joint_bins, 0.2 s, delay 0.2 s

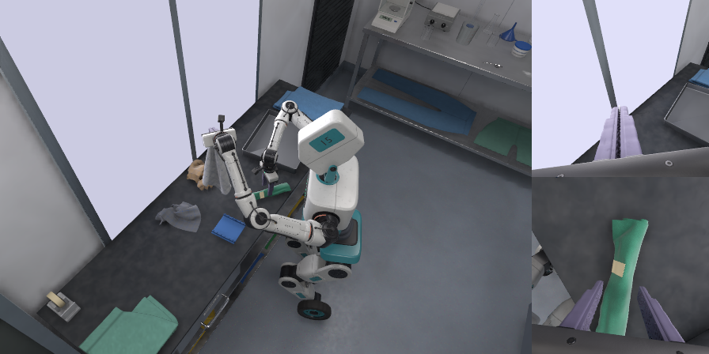R joints 100 42 -103 128 92 -81 51, 338 -142 50, 0 0 -100, 55 -83 0, 60. L joints 113 14 -60 59 100 -73 -6, 590 -57 506, 42 -73 -53, -86 -50 1, 3. Torso joints 253. Base. Camera 231 1050 1639, 6 -62 -78, -98 -17 6

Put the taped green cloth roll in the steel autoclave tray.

122 127 124 127 120 132 129 120 128 128 128 128 128 128 128 0 128 128 128 128
